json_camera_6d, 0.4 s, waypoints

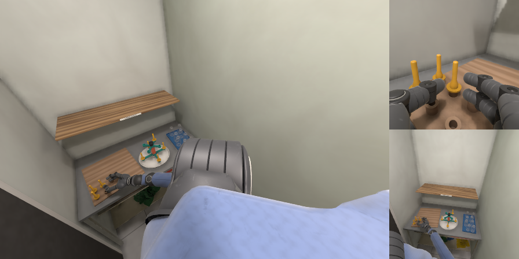R -638 391 955, -97 14 19, 7 -62 79, 30, tips 0 -27 176, 15 25 178, -15 26 178. Base. Head -77 38. Camera 1760, 0 -79 -62
{"arm": {"position": [-0.638, 0.391, 0.955], "rotation": [-0.232, -0.775, -0.588, 0.066, -0.616, 0.785], "gripper": 0.030, "thumb": [0.000, -0.027, 0.176], "index": [0.015, 0.025, 0.178], "middle": [-0.015, 0.026, 0.178]}, "base": [0.000, 0.000, 0.000], "head": [-1.343, 0.663]}

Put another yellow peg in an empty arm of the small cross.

{"arm": {"position": [-0.689, 0.404, 0.970], "rotation": [-0.232, -0.775, -0.588, 0.066, -0.616, 0.785], "gripper": 0.031, "thumb": [0.000, -0.027, 0.176], "index": [0.015, 0.025, 0.178], "middle": [-0.015, 0.026, 0.178]}, "base": [0.000, 0.000, 0.000], "head": [-1.342, 0.663]}
